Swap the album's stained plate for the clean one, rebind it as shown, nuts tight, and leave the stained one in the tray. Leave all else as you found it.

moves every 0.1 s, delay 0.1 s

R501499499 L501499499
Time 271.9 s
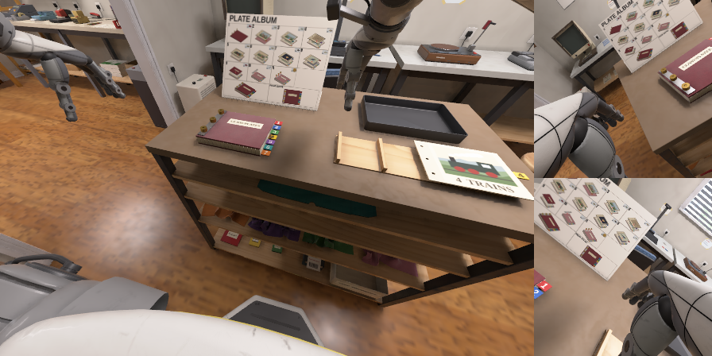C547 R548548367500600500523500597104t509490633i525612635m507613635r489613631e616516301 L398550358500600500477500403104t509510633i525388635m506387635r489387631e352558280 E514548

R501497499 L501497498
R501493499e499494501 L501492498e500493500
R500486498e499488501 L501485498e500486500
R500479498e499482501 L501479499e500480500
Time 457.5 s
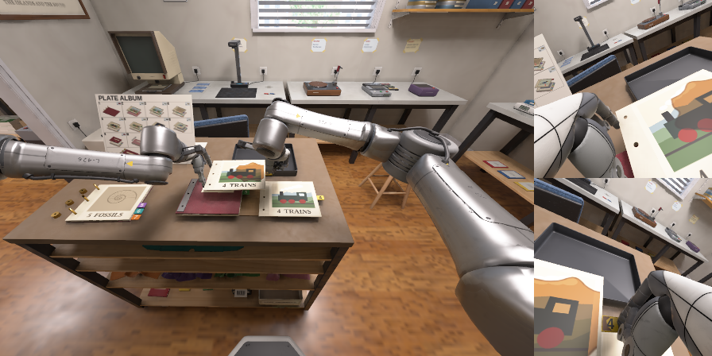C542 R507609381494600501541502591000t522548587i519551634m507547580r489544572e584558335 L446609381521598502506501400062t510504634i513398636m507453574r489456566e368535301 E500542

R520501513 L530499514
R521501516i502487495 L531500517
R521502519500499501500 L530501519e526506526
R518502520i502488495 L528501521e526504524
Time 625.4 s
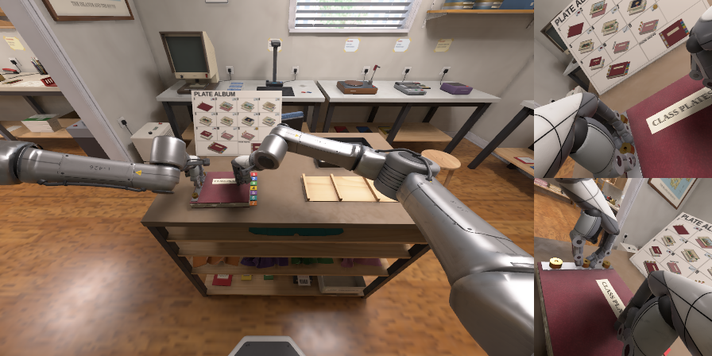C542 R473619378482598500436488576000t522548587i518552635m507547580r489544572e582571334 L435617377499600499518499402012t516465634i526437635m507437635r489456565e369538303 E500542

L500499500500551498500t500491497
Ri497513503 L500498500500545499500t500491497r500499498
L500498500500536498500t500492498e511472505
L499498500500530499500t500492498r500498499
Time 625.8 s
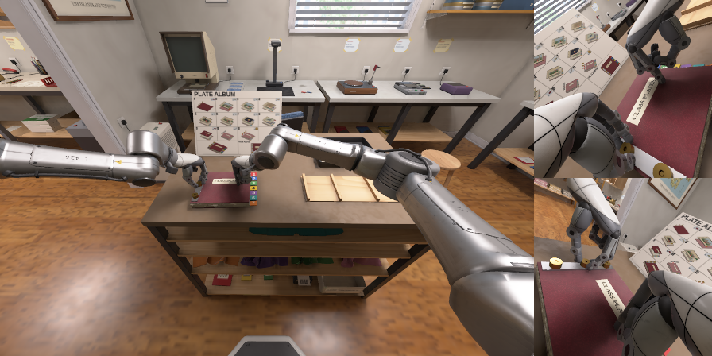C542 R473619378482598500436488576000t522548587i518552635m507547580r489544572e582571334 L435617376499600500442499419012t516465633i526437635m507436635r489455561e365531296 E500542

L499498501500527500500t499492498e513485511
L500499501500527500500t499492498
L500499500500528500500t499492498
L500499500500530500500t499492498m500504498
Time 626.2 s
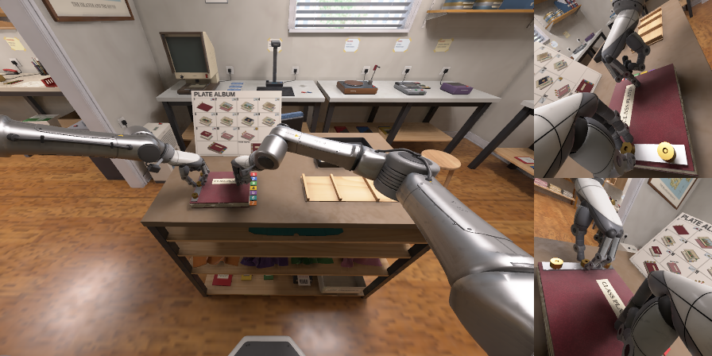C542 R473619378482598500436488576000t522548587i518553635m507547580r489544572e582571335 L434617377500600501415500448012t516465634i526437635m507437635r489453560e369526300 E500542

Ri498511502 L501498500499533500500t499492498
L501498500499537500500t499492498i498506498
L501499500499544500500t499492498e521524528
Ri497513502 L501499500499552500500t499492498
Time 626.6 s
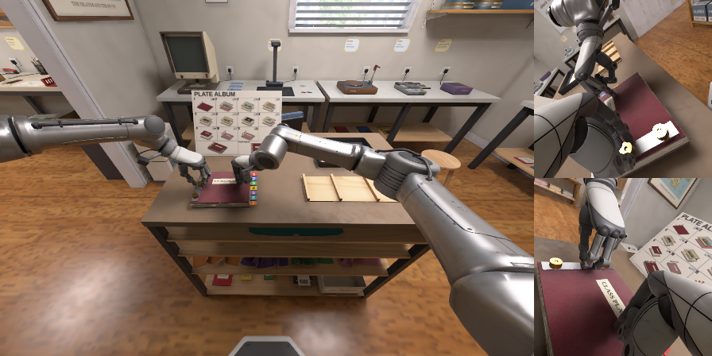C542 R473619378482598500436488576000t522548587i518552635m507547580r489544572e582571334 L434617377500600501400500495012t516465634i526436635m507436635r489453560e371536304 E500542

L501499500499557500500t499492498
L501500500499559501500t499492498e546518540
Ri497514503 L501500500499560501500t499492497e551509538
L501499500499560502500t499492498e550505533
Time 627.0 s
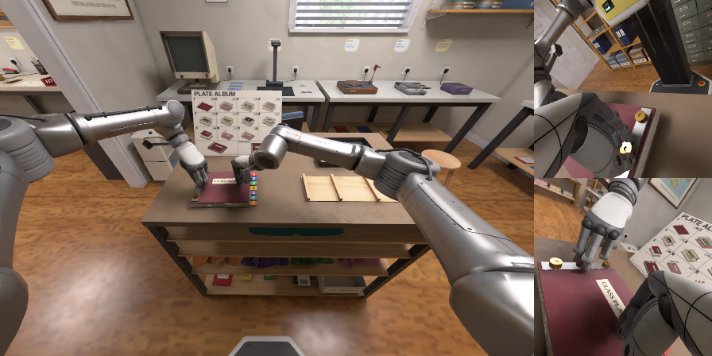C542 R473619378482598500436488576000t522548587i518552635m507547580r489544572e582571334 L434617377501600501427500569012t516465634i525436635m507436635r489453560e384544318 E500542

L501500500499561502500t499492498e545505526
L501500500500560502500t499493498i499506498m500504499e537499519
L501499500500542502500t499497499i500503499m500502499
L501499500500517502500t500500499i500499500m500499500
